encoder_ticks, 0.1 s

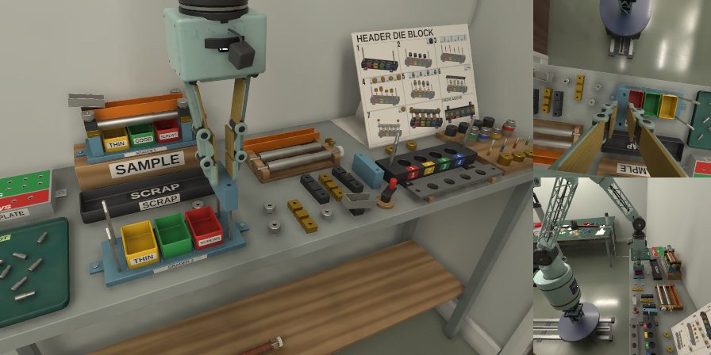R joints -5 33 111 0 35 6, 730 64 146, 0 0 -100, 0 100 0, 21. Torso joints 147. Base. Camera 235 219 472, 75 -36 -56, -42 -91 3
1988,2428,3315,2047,2452,2112,21,147,0,0,2048

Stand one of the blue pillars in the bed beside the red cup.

1988,2432,3318,2047,2445,2112,12,147,0,0,2048
